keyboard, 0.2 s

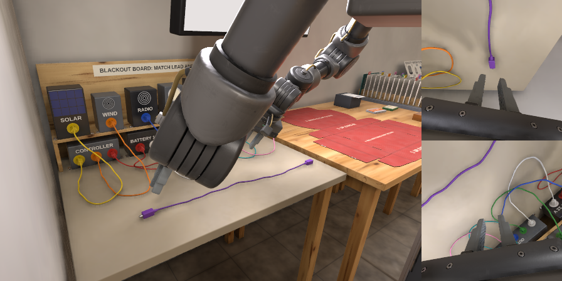R 127 330 789, -37 86 35, -93 -35 -11, 25. L -131 354 561, -44 87 -24, 33 -9 -94, 25. Base. Camera 437, 1 38 93, 100 -2 0

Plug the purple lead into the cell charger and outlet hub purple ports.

R> d29 f5 w6 k2 e7 l3 L> a5 f6 s2 i1 q5 j1
